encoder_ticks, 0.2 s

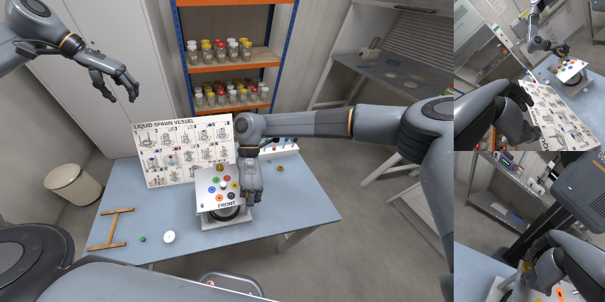R joints 92 37 -103 87 -48 89 46, 377 -22 196, -7 -1 -100, -98 -18 7, 20, tips 15 28 123, 25 63 124, 6 66 124, -13 40 60. L joints 62 95 -58 70 -44 89 102, 523 420 411, 0 0 -100, -33 94 0, 40, tips 16 -18 123, 26 -75 125, 6 -75 125, -13 -40 67. Torso joints 718. Base. Head 10 48. Camera 128 13 671, 66 12 -74, 18 -98 0
3097,2468,880,3041,1504,3066,2567,20,15,28,123,25,63,124,6,66,124,-13,40,60,2755,3132,1393,2839,1553,3055,3207,40,16,-18,123,26,-75,125,6,-75,125,-13,-40,67,718,0,0,2048,2165,2595

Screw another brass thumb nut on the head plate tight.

3097,2467,880,3041,1506,3065,2569,5,22,62,108,24,46,118,6,48,116,-13,41,58,2755,3133,1393,2839,1554,3055,3206,40,17,-18,123,26,-75,125,6,-75,125,-13,-40,67,718,0,0,2048,2164,2595
